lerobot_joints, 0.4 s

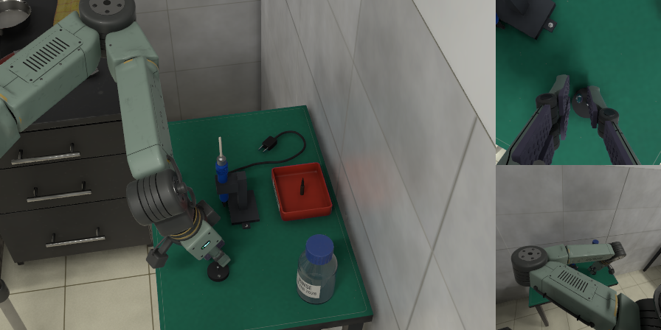R joints -58 94 100 140 115 91 62, 604 -11 42, 32 21 -93, 56 -83 0, 20. Torso joints 509. Camera 619 -687 1020, 4 67 -74, 100 -8 -2
{"j1.pos": -57.6, "j2.pos": 93.9, "j3.pos": 99.8, "j4.pos": 140.5, "j5.pos": 114.9, "j6.pos": 91.3, "j7.pos": 61.9, "grip.pos": 16, "t1.pos": 509.4}

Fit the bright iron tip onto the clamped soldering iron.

{"j1.pos": -57.7, "j2.pos": 93.9, "j3.pos": 99.9, "j4.pos": 140.5, "j5.pos": 115.0, "j6.pos": 91.1, "j7.pos": 62.0, "grip.pos": 0, "t1.pos": 509.4}
